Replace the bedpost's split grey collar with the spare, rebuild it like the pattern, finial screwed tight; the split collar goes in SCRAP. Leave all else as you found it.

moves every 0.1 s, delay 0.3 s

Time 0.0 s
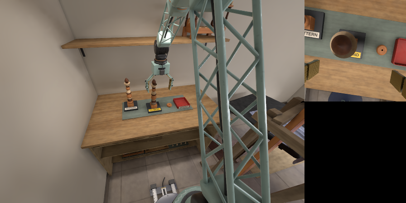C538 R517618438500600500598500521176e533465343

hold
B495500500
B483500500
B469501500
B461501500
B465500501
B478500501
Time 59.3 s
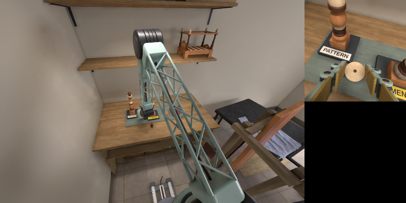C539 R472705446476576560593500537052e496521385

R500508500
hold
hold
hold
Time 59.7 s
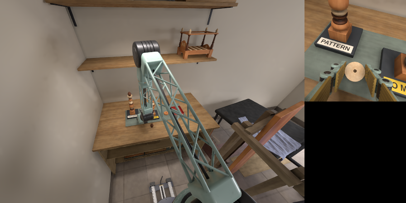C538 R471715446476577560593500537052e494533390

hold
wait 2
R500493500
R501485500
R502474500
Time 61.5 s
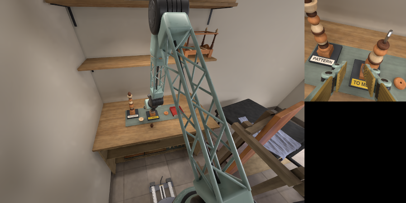C538 R494672447482576562596501527049e515495372

R516479507
R508489509
R502496510500501500500
hold
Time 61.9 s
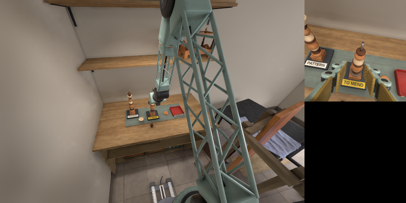C538 R505659448485577563597500522049e524482363

hold
hold
R498501505
R497502511
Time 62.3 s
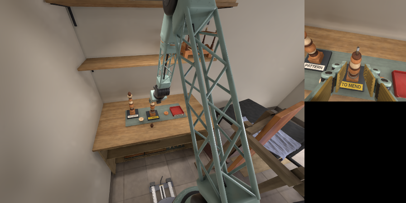C538 R506657451486577562598500521049e526480361

R496503519
R495502523
R495503524
R495503521
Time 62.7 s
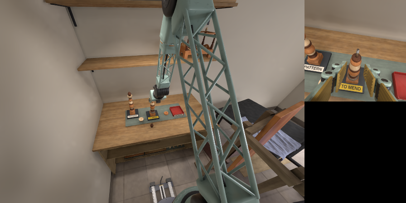C539 R505657454486577563598500521049e526481362

R496502516501500500500
R497501512
R499501506
hold
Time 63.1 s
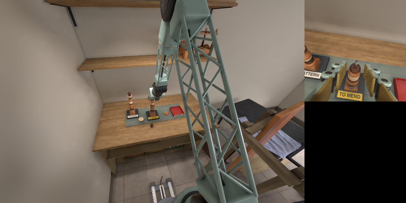C538 R503659464486577562598500521049e525485365

hold
R500500499500500500476
R500500500
hold
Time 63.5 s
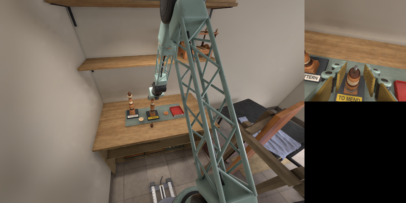C538 R503659466486577563598500521049e525486367

hold
hold
hold
hold
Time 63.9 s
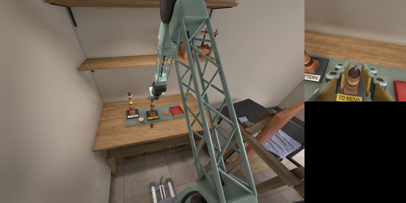C538 R503659466486577563598500521032e525486367

R500500500501500500492
hold
R500500500500500500500
hold
hold
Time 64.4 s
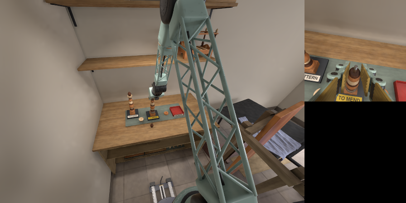C538 R503659466486576563598500521031e525486367

hold
R500493500
R500484500
R500472500
R500464500
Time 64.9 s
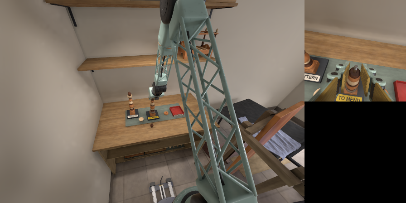C538 R503659466486577563598500521031e525486367

R501462498
R502465496
R506474490500501500500
R510484483
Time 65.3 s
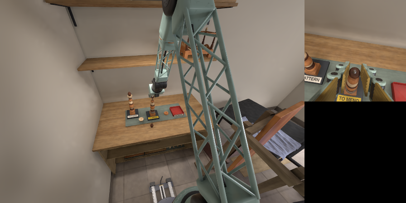C539 R503649466486576563598500521031e526479360

R513495476
R516505473500501500500
R516520473500502500500
R516533475
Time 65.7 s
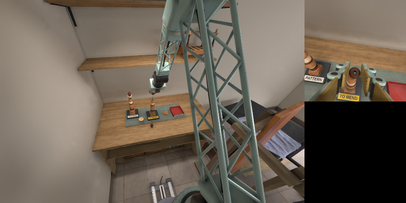C538 R505637462487577563598500521031e529471350

R514544479
R511549483499501500500
R509552486499502500500
R509553488
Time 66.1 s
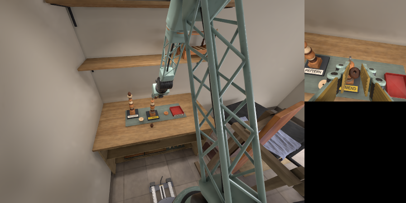C538 R512644451487576564598500519031e531471351

R509553488499501499500
R509552487
R508552488500501500500
R508553488500502500500
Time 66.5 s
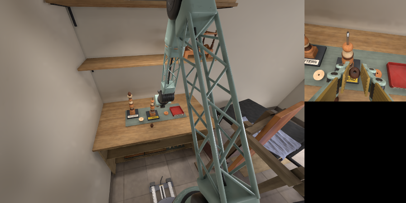C538 R516665444488576564598500517031e530485367

R506542490
R503520495
hold
hold
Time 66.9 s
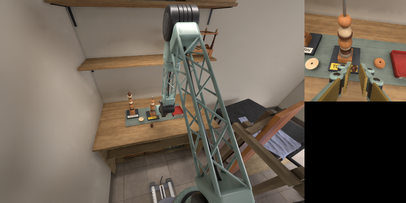C538 R519687439489576564599500516023e529505383

hold
R500501505500496501521
R500502510500492502500
R501504515499488502500
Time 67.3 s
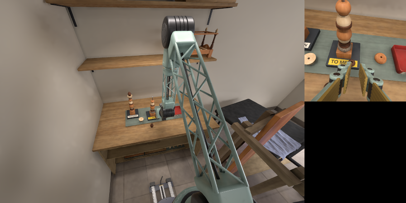C538 R520692438490576564599500516023e528510387

R500505516499485502500
R499506515500482502500
R499509515500481502500
R498511513500481501500
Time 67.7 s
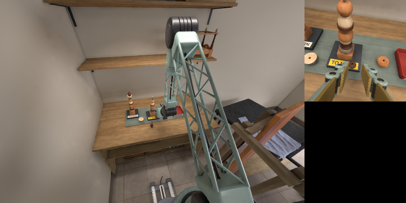C539 R520693442483576562597501525043e534510388

R498511512500481500500
R498512510501482499500
R498514509501485499500
R496513507
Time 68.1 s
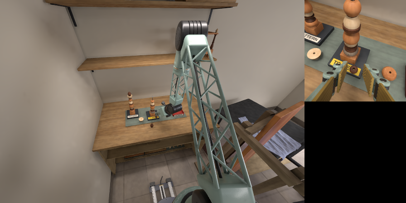C538 R519697448468576556588502548044e547514391

R497512505500497500500
R498507503
hold
hold
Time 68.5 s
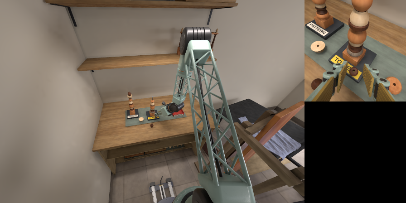C539 R518702452459577549577500564044e552520394

hold
R498508503
R495516505
R493522507
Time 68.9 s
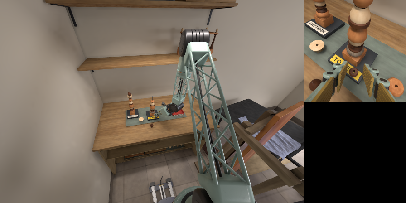C538 R518704452458577549576500565044e552522396

R493520506
R494515505
R496511503
R498506501
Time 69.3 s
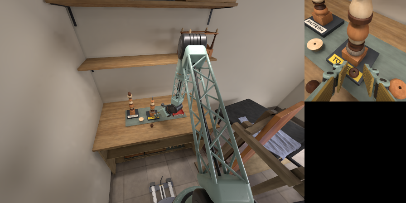C539 R516709454458577548576500565044e551527398

hold
hold
R500501500500500500480
hold
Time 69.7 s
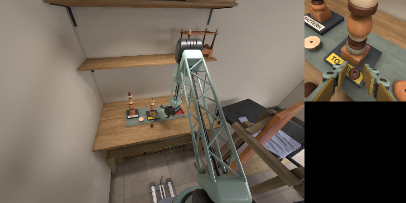C538 R514714456458577549576500565044e549532400

hold
hold
hold
hold
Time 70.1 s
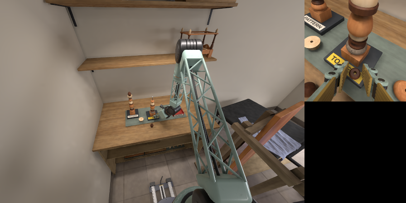C538 R514714456458577549576500565032e549532401

R500500500500500500494
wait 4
R501494498
R502489495500501500500
R503486492500502500500
R504488491500504500500
R505492488500508500500
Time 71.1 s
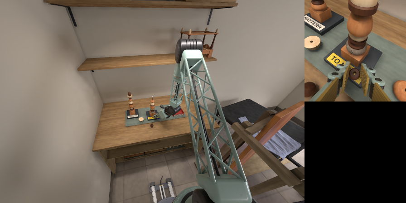C539 R514714455458577549576500565029e550532400

R506496485500511500500
R506499483500514500500
R507501481500516499500
R507502480500517499500
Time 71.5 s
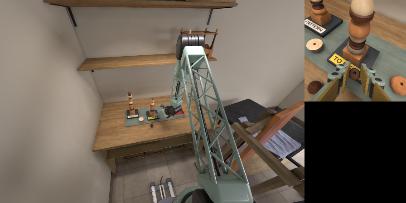C538 R516709451461577551580500560029e549526398

R508503480500518499500
R508505482500517499500
R507507483500516499500
R506511485500514499500
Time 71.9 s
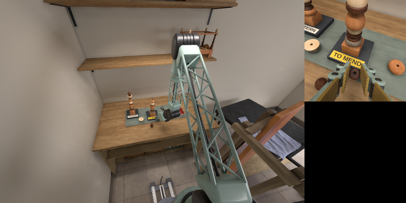C538 R519708444473576559591501541029e542526397

R504515488500511498500
R502520493500506499500
R500522497500503499500
R500520499
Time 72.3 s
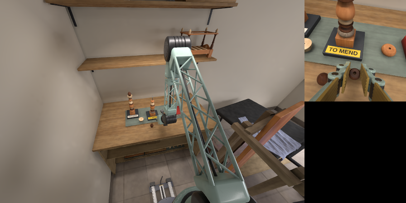C538 R522711436486576563598501521029e532529398

R500514500500501500519
R500508499
R500503500
hold
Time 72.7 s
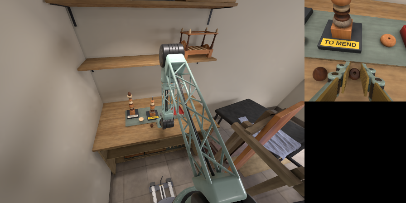C539 R522719434491576564599500515029e527539402

hold
hold
hold
R500493500
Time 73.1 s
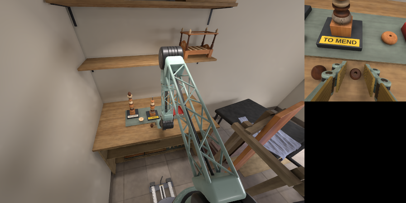C538 R523721434491576564599500514048e527541403

R500485500
R498473501
R496464504500499500507
R491456508
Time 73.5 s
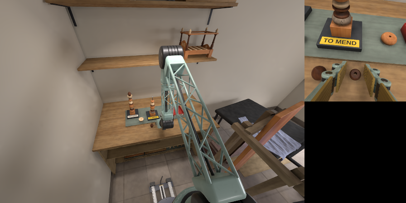C539 R523720434491576564599500514048e527540402

R488452510499498500500
R485451511499498500500
R485450513500498500500
R484451514500498500500
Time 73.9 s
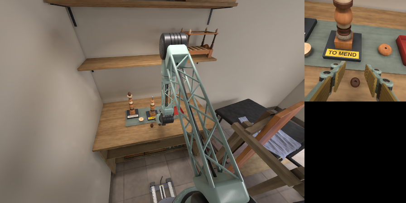C538 R519702437490576564599500516055e527519392

R484452514500498500500
R484453514500498500500
R485455514500498500500
R487464513500498500500
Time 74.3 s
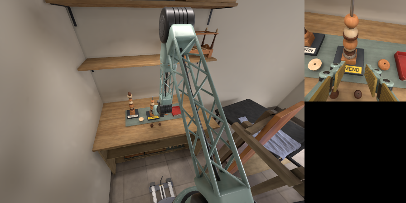C538 R514683442489577563598500518055e525503382

R489473513
R492486512
R496495511
R499499507
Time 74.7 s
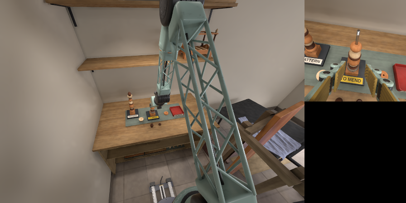C538 R508667447487577563598500520055e524488369

hold
hold
hold
R499501505
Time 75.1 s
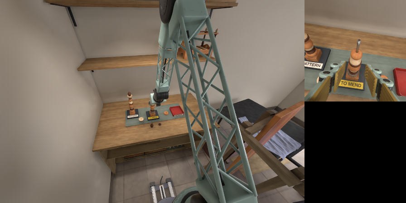C539 R506664451487577562598500521055e524486366

R497502510
R496503518500499500500
R495503523
R495503524
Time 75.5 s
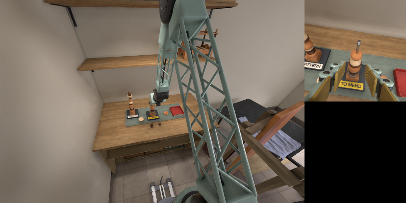C538 R506664452487577563598500521055e524486367

R495503522
R496502517
R497501512
R498500506
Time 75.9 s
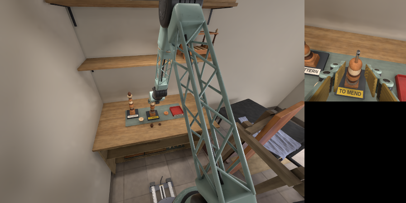C538 R504666461486577562598500522055e524489369

hold
hold
R500500500501500500476
hold
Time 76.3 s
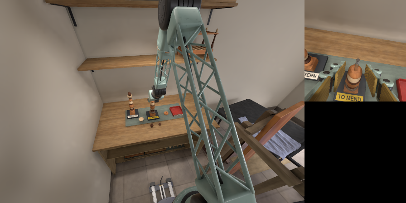C538 R503666465486577562598500522055e524491371

hold
hold
hold
hold
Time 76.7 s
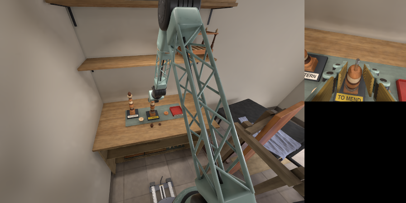C538 R503666466486576563598500522039e523491371

R500500500500500500492
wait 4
R500493500
R500484500
R500472499
R500464500
R500458500
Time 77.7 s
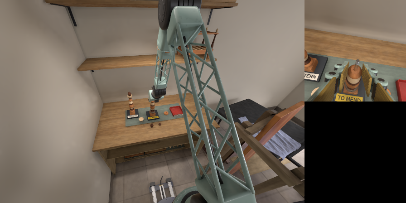C539 R503664465486576563598500521037e523491371

R501456500
R503461498
R506468495500501500500
R512479490500502500500
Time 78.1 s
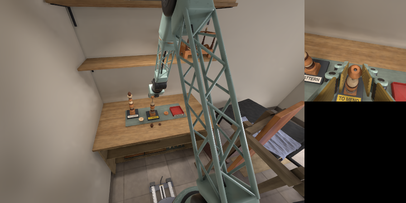C538 R503649465486576563598500522037e525481361

R519489485500502500500
R525501481500503500500
R529512479500503500500
R529527479499504500500
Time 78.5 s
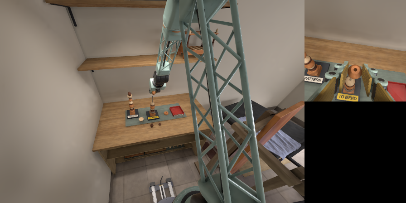C538 R507637462487576563598500520037e529471351

R528538482499504500500
R525546485500504499500
R523548487500503499500
R521549489500503499500
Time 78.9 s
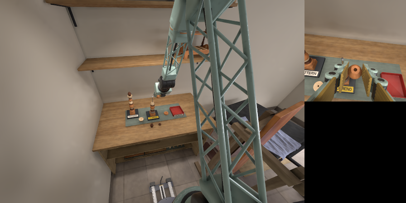C538 R518644454490576564599501515037e533471351

R521550489499503500500
R520550489499503500500
R520550489500503499500
R520550489500503499500
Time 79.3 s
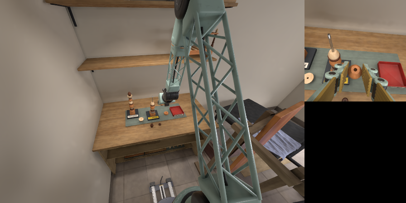C538 R527664448492576564599500512037e536483365

R519550489500503499500
R520550489500503500500
R518551490499503500500
R516551491500503500500
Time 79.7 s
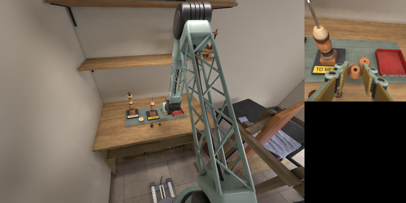C538 R536685444495576565600500508037e540500381

R513550493
R508544495500502499500
R503536498
R500525499
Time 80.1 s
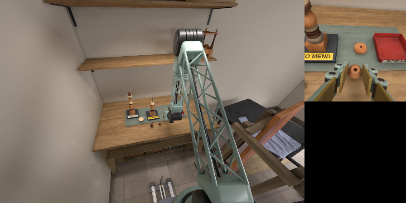C538 R543706440497576564600500504037e545521395

R500516499499500500517
R500508499
R500502500500500500500
R500500500
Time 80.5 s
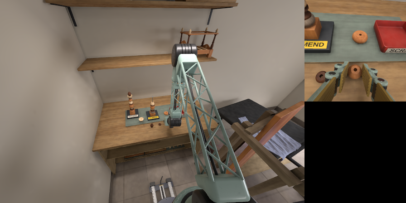C539 R544720439499576565600500503037e545538403

hold
hold
hold
hold
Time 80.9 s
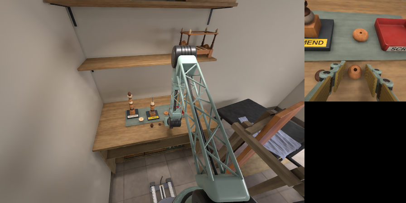C538 R544721439498576565600500503055e545540404

R500493500
R500486500
R499475500
R496467501500499500504
R488459501500498500500
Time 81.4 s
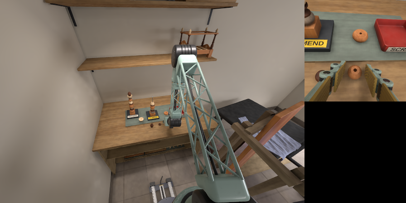C539 R544719439498576565600500503055e545539403

R480457501499497500500
R472459502499496500500
R468461502500495500500
R465462502500495500500
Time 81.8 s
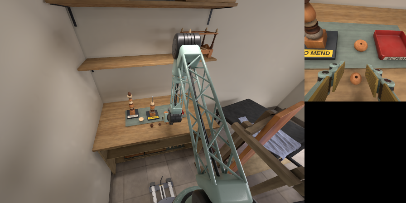C538 R540703439497576564600500505059e542521395

R464462502500495500500
R465463503500494501500
R465464504500494501500
R466467508500495501500
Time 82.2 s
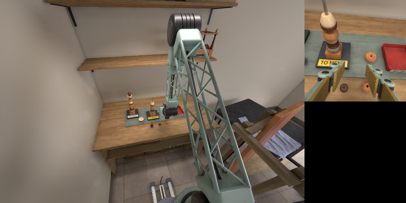C538 R528688440493577564599499511059e535508386

R468472511500495500500
R475482516500496500500
R482490520500497501500
R489498519
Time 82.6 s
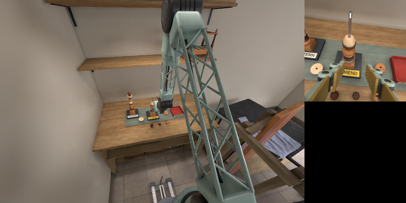C538 R512673443489577563598499519059e525491372

R494502515
R498502508
hold
hold
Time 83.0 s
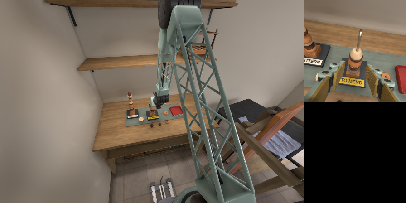C538 R506671450487577562598500521059e523490370

R500500500
R500501502
R499501505
R498501510
